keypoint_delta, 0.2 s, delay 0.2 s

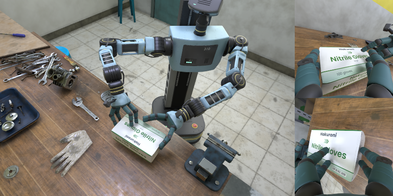R -72 726 511, 26 78 -56, -81 49 31, 72, tips 19 -43 131, 19 46 131, -19 46 131, -19 -42 131. L 49 711 453, -86 17 -47, -50 -27 82, 112, tips 19 66 131, 19 -66 131, -19 -70 129, -19 66 131. Camera 1617, 2 74 67, 100 -3 0

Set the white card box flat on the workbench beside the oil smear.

R507494508484505500511491493t500500500i500489500m500489500r500500500 L502493503500499511490500505t500500500m500523507r500500500
